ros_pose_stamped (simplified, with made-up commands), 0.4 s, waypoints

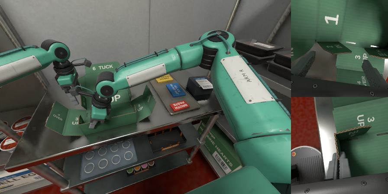R 492 95 61, 0 48 -88, 100 -1 0, 3. L 651 151 112, -1 -1 -100, -100 3 1, 100. Base. Head -18 40. Camera 135 -26 468, 73 -24 -64, -31 -95 0
right_pose: {position: {x: 0.4921, y: 0.0946, z: 0.0606}, orientation: {x: -0.690, y: -0.681, z: -0.174, w: 0.174}}
right_gripper: {position: 0.0026}
left_pose: {position: {x: 0.6509, y: 0.1511, z: 0.1115}, orientation: {x: 0.697, y: -0.717, z: -0.001, w: 0.005}}
left_gripper: {position: 0.1002}
base: {forward: 0.0000, left: 0.0000, turn_left: 0.000}
head: {pan: -0.313, tilt: 0.698}

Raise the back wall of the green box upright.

right_pose: {position: {x: 0.4917, y: 0.0944, z: 0.0529}, orientation: {x: -0.691, y: -0.680, z: -0.172, w: 0.177}}
right_gripper: {position: 0.0004}
left_pose: {position: {x: 0.6505, y: 0.1468, z: 0.0985}, orientation: {x: 0.697, y: -0.717, z: 0.001, w: 0.005}}
base: {forward: 0.0000, left: -0.0002, turn_left: 0.000}
